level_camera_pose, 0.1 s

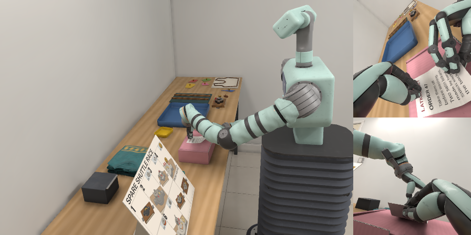R 106 722 1394, -71 40 -58, -63 -73 27, 0, tips 12 32 105, 17 41 105, 3 42 106. L 27 733 1413, 0 100 0, 7 0 -100, 0, tips 12 -36 103, 19 -42 105, 3 -41 105. Base. Camera 821, -3 40 92, 100 6 0
R527680599429540442437427527000t500500500i500500500m500500500 L507683603500600500507500400000t500500500i500500500m500500500 B500500500

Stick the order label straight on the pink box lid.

R526681599429540442437427527000t500508498i500496499m500497499 L507685603500600500507500400000t501497499i500502499m500501500
